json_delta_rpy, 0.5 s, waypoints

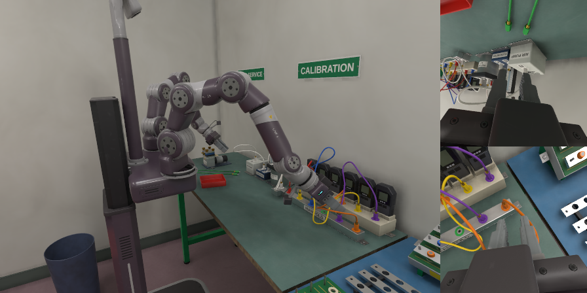R 469 -513 132, 67 -27 -69, -35 -93 3, 22. L 456 261 148, 53 -49 -69, 67 74 0, 23. Base. Camera -150 -1025 533, 40 88 -25, 91 -42 -5

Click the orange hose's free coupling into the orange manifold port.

{"right": {"position": {"x": -75.3, "y": -14.6, "z": 30.5}, "rotation": {"roll": 4.3, "pitch": 6.9, "yaw": -22.8}}, "left": {"position": {"x": 25.6, "y": 3.7, "z": -79.5}, "rotation": {"roll": 0.0, "pitch": -0.2, "yaw": 0.6}}, "base": {"forward": -0.1, "left": -0.2, "turn_left": 0.0}}
